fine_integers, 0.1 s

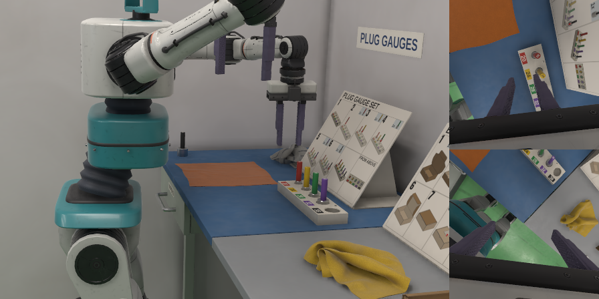R 300 -120 1197, 0 0 -100, 64 -77 0, 128. L 480 102 986, 2 6 -100, 100 -4 2, 42. Base. Camera 42 -1530 1350, 15 96 -23, 99 -15 3
30028,-11993,119747,-29499,-10689,-20,12800,48011,10198,98554,-22444,-21577,-922,4228,0,0,0

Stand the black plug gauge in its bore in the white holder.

30019,-11989,119767,-29515,-10695,-24,12800,45202,15866,98251,-22739,-20721,-1058,4228,4,3,1
